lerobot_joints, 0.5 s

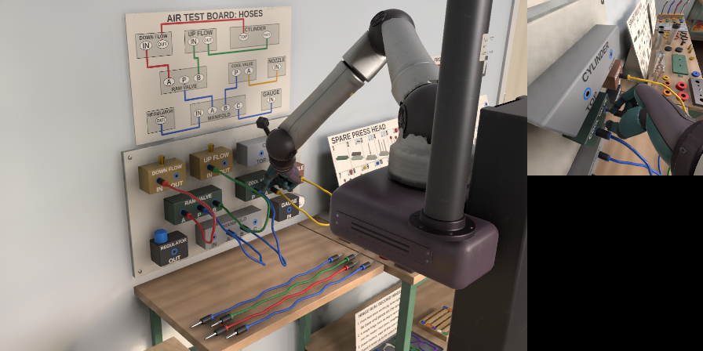R joints 40 72 43 99 49 -58 7, 629 -133 1057, 61 12 -78, 3 -99 -13, 6, tips 15 29 125, 18 58 124, 6 44 74, -10 40 66, -22 39 59. Torso joints 965. Base. Camera -404 791 1604, 71 -62 -35, -66 -75 0
{"j1.pos": 40.0, "j2.pos": 72.4, "j3.pos": 42.9, "j4.pos": 99.5, "j5.pos": 49.4, "j6.pos": -58.3, "j7.pos": 6.9, "grip.pos": 7, "thumb_x.pos": 15.0, "thumb_y.pos": 29.4, "thumb_z.pos": 124.6, "index_x.pos": 17.8, "index_y.pos": 58.0, "index_z.pos": 124.5, "middle_x.pos": 6.4, "middle_y.pos": 43.7, "middle_z.pos": 73.9, "ring_x.pos": -9.7, "ring_y.pos": 40.5, "ring_z.pos": 65.9, "little_x.pos": -21.6, "little_y.pos": 39.3, "little_z.pos": 59.2, "t1.pos": 964.8, "forward.pos": 0.0, "left.pos": 0.0, "turn_left.pos": 0.0}

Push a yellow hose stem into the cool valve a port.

{"j1.pos": 40.6, "j2.pos": 73.0, "j3.pos": 41.9, "j4.pos": 100.4, "j5.pos": 50.2, "j6.pos": -58.6, "j7.pos": 7.2, "grip.pos": 12, "thumb_x.pos": 15.2, "thumb_y.pos": 29.3, "thumb_z.pos": 124.7, "index_x.pos": 14.3, "index_y.pos": 66.0, "index_z.pos": 125.8, "middle_x.pos": 6.4, "middle_y.pos": 43.6, "middle_z.pos": 74.0, "ring_x.pos": -10.1, "ring_y.pos": 39.9, "ring_z.pos": 65.7, "little_x.pos": -21.4, "little_y.pos": 39.3, "little_z.pos": 59.2, "t1.pos": 964.3, "forward.pos": -1.3, "left.pos": -0.6, "turn_left.pos": -0.2}
